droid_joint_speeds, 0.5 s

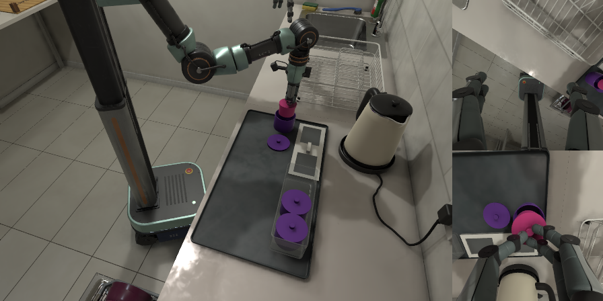R joints 22 7 84 7 -106 -61, 531 -284 134, 0 1 -100, 49 87 1, 1, tips 0 -8 145, 12 15 147, -12 4 145. L joints 49 -18 65 -13 -115 98, 619 89 291, 0 0 -100, 0 -100 0, 126, tips 0 75 145, 12 -74 147, -12 -74 147. Torso joints 944. Base. Camera 146 -1021 726, 14 67 -73, 98 -21 0

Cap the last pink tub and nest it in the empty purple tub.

[-0.03, 0.05, -0.09, 0.13, 0.13, 0.00, 1.00, 0.000, -0.002, 0.001, 0.000, 0.000, 0.000, 0.000, 0.000, 0.000, 0.00, 0.00, 0.00, 0.00, 0.00, 0.00, 0.00, 0.000, 0.000, 0.000, 0.000, 0.000, 0.000, 0.000, 0.000, 0.000, 0.000, 0.000, 0.000, 0.000]
